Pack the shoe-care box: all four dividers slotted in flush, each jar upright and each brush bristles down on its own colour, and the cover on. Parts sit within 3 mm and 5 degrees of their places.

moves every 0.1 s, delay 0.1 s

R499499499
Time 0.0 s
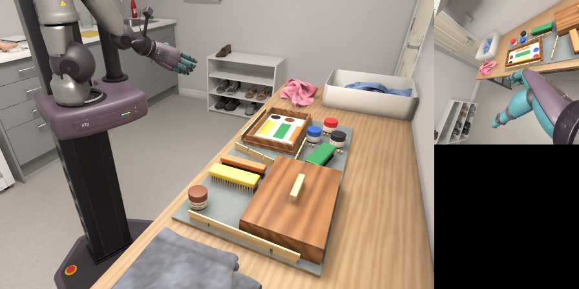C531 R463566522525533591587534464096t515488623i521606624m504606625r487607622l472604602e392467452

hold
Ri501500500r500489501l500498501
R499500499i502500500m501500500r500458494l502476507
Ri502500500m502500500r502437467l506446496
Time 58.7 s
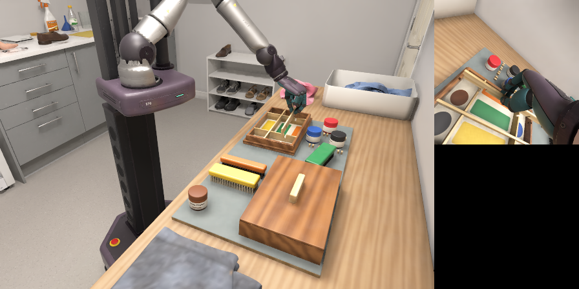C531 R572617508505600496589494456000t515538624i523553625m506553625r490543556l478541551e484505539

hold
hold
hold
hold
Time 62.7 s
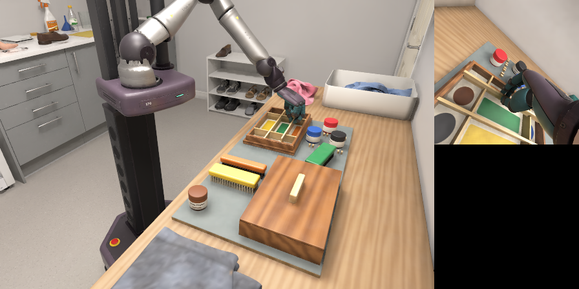C531 R572626509505600494589493455000t515538624i523553625m506553625r490543556l478541551e486512544

R500500500
hold
hold
hold
hold
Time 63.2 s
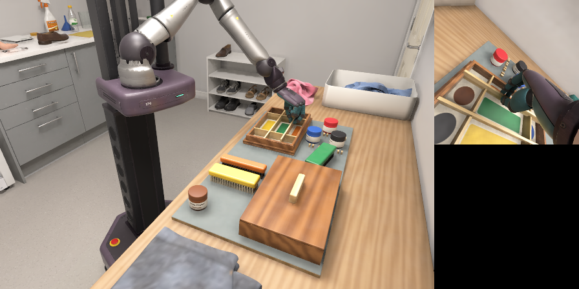C531 R572626509505600494589493455000t515538624i523553625m506553625r490543556l478541551e486512544

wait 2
R499501499
R499503499
R499505499
R499506500500500499500
R498506500
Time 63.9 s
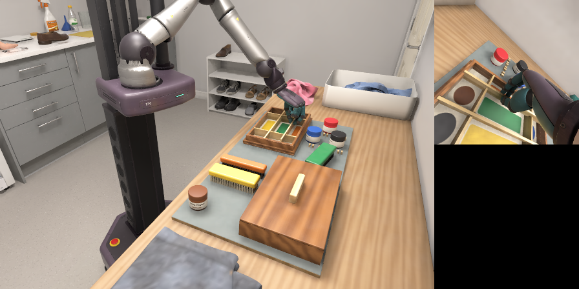C531 R572627509505600494589493455000t515538624i523553625m506553625r490543556l478541551e487514544

hold
R499502500
hold
hold
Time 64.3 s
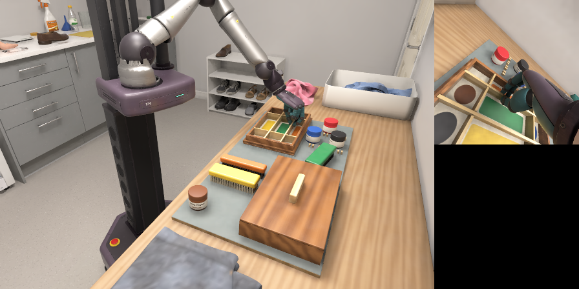C531 R572628509506600494589492455000t515538624i523553625m506553625r490543556l478541551e487515545

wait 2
Rt500507498i499496499m500496499
Rt501500500i500499500m500499500
Rt500498500i500502500m500502500
Rt500496500i500504500m500504500
Ri500505500m500505500
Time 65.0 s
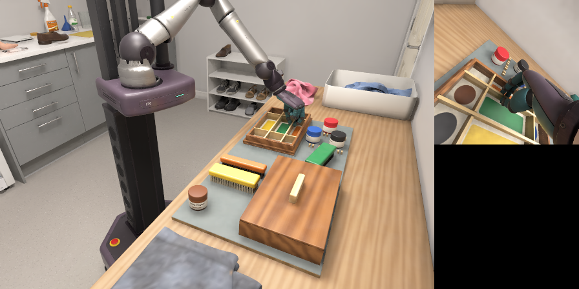C531 R572628509506600494589492455005t515536624i523555626m506555625r490543556l478541551e487515545

Ri500505500m500505500
Rr500499502l501498503
Ri500502500r500498506l500498505
Rm500501500r500498504l500499504
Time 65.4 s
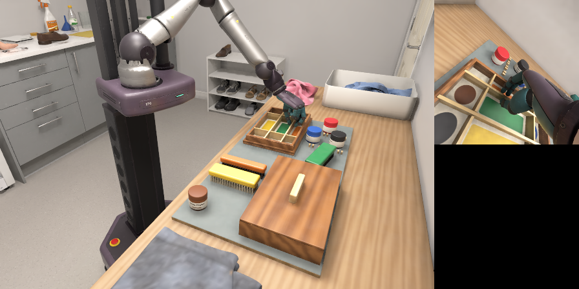C531 R572628509506600494589492455011t515534624i523560626m506560625r490542558l479540553e487515545

Rr500498506l500500502
Rt500499500r500499505l500500502
hold
hold
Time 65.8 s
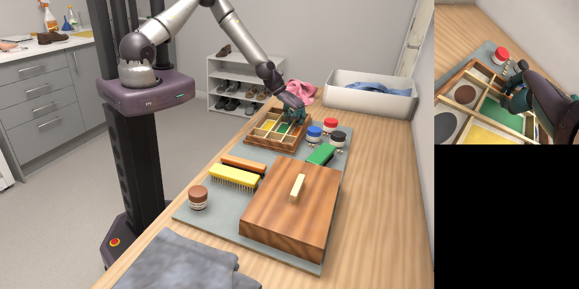C531 R572628509506600494589492455013t515533624i523560626m506561625r490540565l478539557e487515545

R499486499r500500501l501500502
R499474498501501500500t500497500i500503500m500503500r500500501
R502466494505504498500
R504468490509507496500t500495500i500506500m500506500l500500502
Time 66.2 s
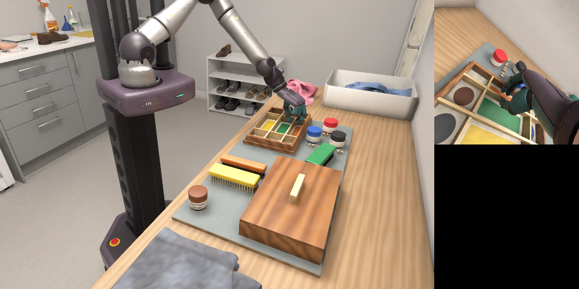C531 R572623508506600495588492454017t515531624i523562626m506563625r490540566l479539558e485510543

R506476485513510494500m500504500
R508484483515512493500t500495500i500506500m500505500
R508491482516513491500t500495500m500504500
R509496482516514490500t500495500i500505500m500505500
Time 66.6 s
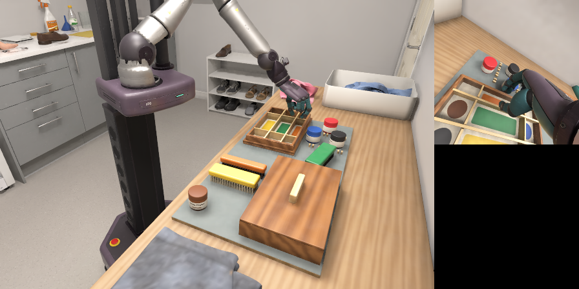C531 R575616504514599509582494442028t515525624i523569626m506569625r490540566l479539560e487503535

R508498482515514490500t500495500i500504500m500505500
R508499482515515489500t500495500i500505500m500505500
R508500482515514489500t500494500i500505500m500505500e511504489
R508500482514514488500t500495501i500505500m500505500e511507492
